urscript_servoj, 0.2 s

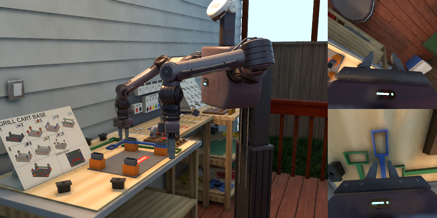R joints 90 73 -123 76 -58 8 50, 423 -534 35, 0 0 -100, -71 70 1, 30. L joints 117 62 -123 112 -77 8 123, 438 303 196, 0 0 -100, 25 97 0, 52. Torso joints 797. Base. Camera 847 1399 564, -32 -93 -18, -94 33 0
servoj([1.5662, 1.2692, -2.1383, 1.3207, -1.0138, 0.1372, 0.8683]) # right
rq_move(185) # right
servoj([2.0438, 1.0749, -2.1480, 1.9472, -1.3432, 0.1437, 2.1387]) # left
rq_move(134) # left
set_torso([0.797])
set_base([0.000, 0.000, 0.0000])

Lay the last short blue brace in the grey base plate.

servoj([1.5442, 1.2627, -2.1395, 1.3190, -0.9862, 0.1257, 0.8771]) # right
rq_move(234) # right
servoj([2.0442, 1.0757, -2.1480, 1.9480, -1.3434, 0.1434, 2.1388]) # left
set_base([0.000, 0.000, 0.0005])
